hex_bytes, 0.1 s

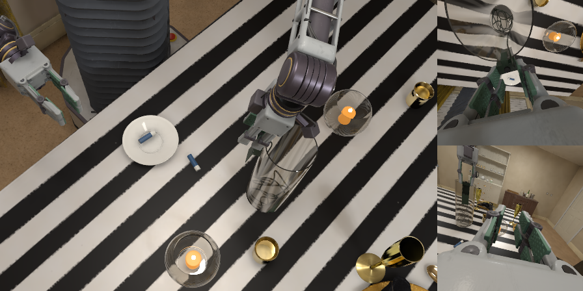R -240 839 458, 72 4 -69, -69 -2 -72, 30. L 144 842 420, -20 98 7, -27 1 -96, 33. Camera 1162, 7 91 42, 100 -8 0

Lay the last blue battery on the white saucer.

800800800800800800BAE80780181E800800800CAD
